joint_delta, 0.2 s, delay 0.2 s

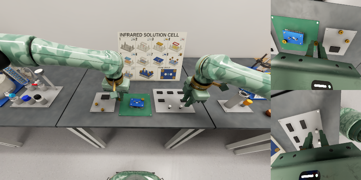R joints 85 56 -74 118 120 -117 9, 460 -251 68, 1 0 -100, -100 0 -1, 24. L joints 115 25 -110 106 122 -86 95, 478 84 70, 0 -1 -100, 13 99 -1, 14. Torso joints 230. Base. Head 1 49. Camera 192 1 461, 66 1 -75, 1 -100 0

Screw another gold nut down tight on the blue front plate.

R500500500500500500499500 L557398431463530595959495 B500500500
